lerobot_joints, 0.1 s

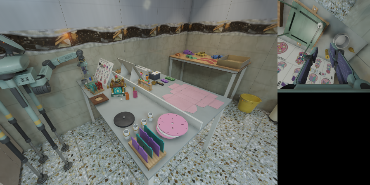R joints -80 107 74 96 74 102 124, 667 247 160, 5 4 -100, -58 81 1, 34. Torso joints 575. Base. Camera 462 -1289 663, 46 73 -51, 83 -56 -4
{"j1.pos": -79.8, "j2.pos": 107.1, "j3.pos": 73.5, "j4.pos": 96.1, "j5.pos": 74.1, "j6.pos": 102.2, "j7.pos": 123.9, "grip.pos": 28, "t1.pos": 574.7, "forward.pos": 0.0, "left.pos": 0.0, "turn_left.pos": 0.0}

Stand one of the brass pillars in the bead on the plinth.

{"j1.pos": -75.4, "j2.pos": 104.7, "j3.pos": 77.8, "j4.pos": 85.3, "j5.pos": 77.3, "j6.pos": 101.8, "j7.pos": 141.3, "grip.pos": 28, "t1.pos": 574.6, "forward.pos": 0.0, "left.pos": 0.0, "turn_left.pos": 0.0}
